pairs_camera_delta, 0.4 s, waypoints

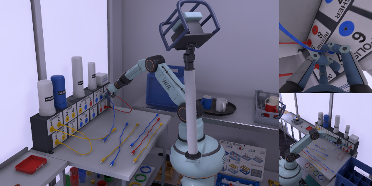R -271 33 2172, -68 57 47, -64 -77 0, 19, tips 0 28 101, 10 -8 137, -9 -7 137. Base. Camera 889, 2 -94 -33

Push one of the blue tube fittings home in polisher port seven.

position x=-22 y=-4 z=+8 rotation rx=+0.1 ry=+0.1 rz=+0.3 grip=-8 thumb thumb_x=+0 thumb_y=+0 thumb_z=-1 index index_x=-13 index_y=+6 index_z=-4 middle middle_x=+12 middle_y=+4 middle_z=-5 | base forward=+0 left=+0 turn_left=+0.0
